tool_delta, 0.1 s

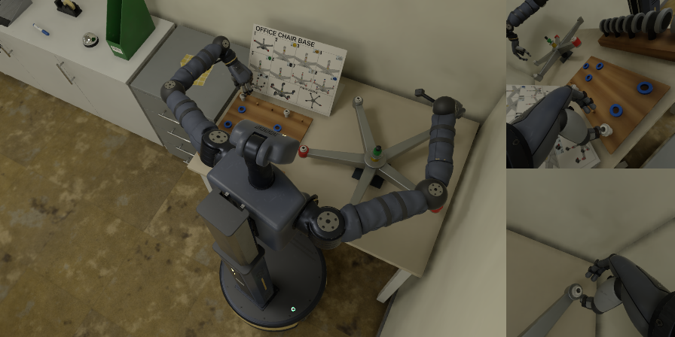R 566 1361 887, 0 100 0, 71 0 70, 35, tips 15 22 124, 24 72 126, 7 72 126, -10 40 62, -22 40 57. L -202 1443 1150, 0 100 -1, -70 1 71, 34, tips 15 -22 124, 24 -72 126, 6 -71 125, -10 -40 66, -21 -40 59. Base. Camera 2300, -9 88 46, 99 11 0

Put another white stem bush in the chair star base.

R500500487500500500499t500499500i500500500m500500500r500500502l501499502 L496517507499500500500t499500500m500500500r500500500l500500499 B500500500
